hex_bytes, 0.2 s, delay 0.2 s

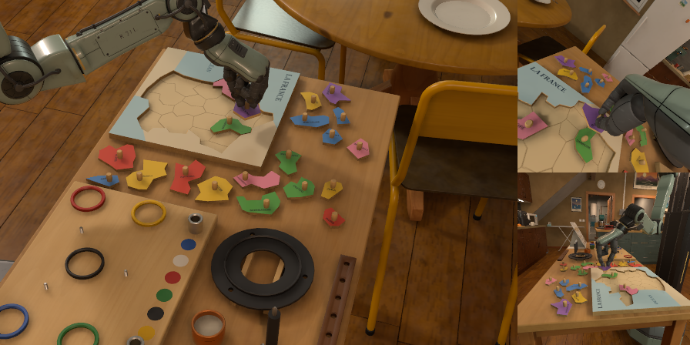R 14 932 1215, 3 100 1, 97 -3 -24, 0, tips 20 44 148, 22 70 150, 8 54 76, -14 52 68. Base. Camera 1019, 3 68 73, 100 -4 0

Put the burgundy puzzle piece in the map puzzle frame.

79C68A81A7EF7FAB2FFFF800800800800800800800800800800800800800800800
